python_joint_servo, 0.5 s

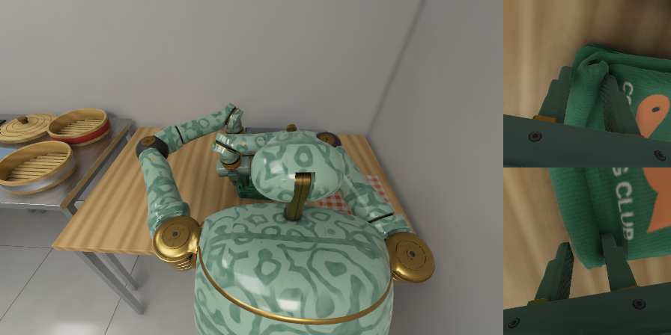R joints 129 -20 -98 72 -117 111 -128, 485 148 64, 22 -15 -96, 2 -99 16, 30. L joints 120 35 -94 89 -110 100 25, 616 153 65, 6 -15 -99, 3 -99 16, 31. Torso joints 134. Base. Camera -123 69 700, 73 4 -68, 7 -100 1
right.servo_j([2.245, -0.354, -1.717, 1.260, -2.039, 1.929, -2.231])
right.gripper.move(0.030)
left.servo_j([2.093, 0.619, -1.633, 1.557, -1.926, 1.746, 0.436])
left.gripper.move(0.031)
torso.move(0.134)
base.move(0.000, 0.000, 0.000)

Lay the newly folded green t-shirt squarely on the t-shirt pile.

right.servo_j([2.192, -0.339, -1.644, 1.272, -2.065, 1.814, -2.145])
right.gripper.move(0.037)
left.servo_j([2.174, 0.604, -1.737, 1.550, -1.997, 1.843, 0.379])
left.gripper.move(0.038)
